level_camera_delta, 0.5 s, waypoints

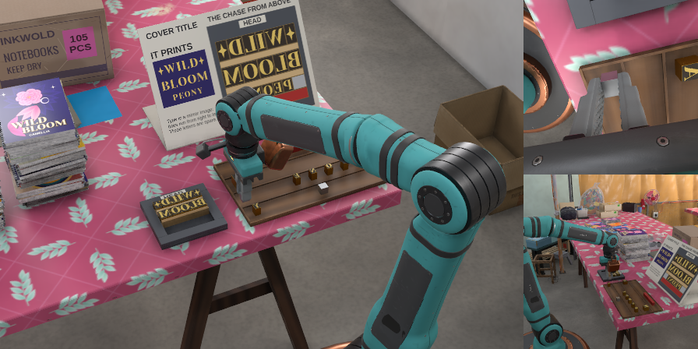R -47 1305 1412, 1 100 1, -41 -1 91, 16. Camera 1378, 0 66 75, 100 1 0

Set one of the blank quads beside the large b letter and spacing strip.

R420510471499499501496
